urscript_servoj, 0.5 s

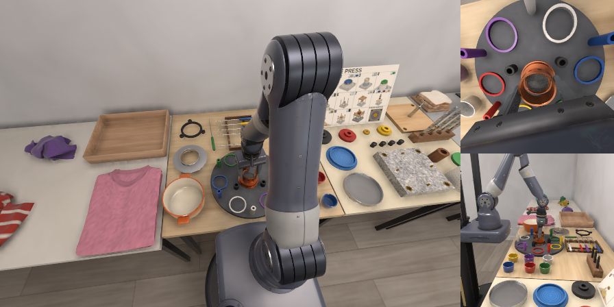R joints -4 38 111 -1 36 -3, 388 18 83, -8 -2 -100, -13 99 -1, 66. Torso joints 549. Base. Head -7 54. Camera 13 145 764, 58 -7 -81, -12 -99 0
servoj([-0.0625, 0.6621, 1.9410, -0.0252, 0.6215, -0.0445])
rq_move(101)
set_torso([0.549])
set_base([0.000, 0.000, 0.0000])
set_head([-0.1203, 0.9495])

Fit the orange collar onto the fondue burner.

servoj([-0.0617, 0.6733, 1.9363, -0.0260, 0.6151, -0.0449])
rq_move(129)
set_base([0.000, 0.000, -0.0002])
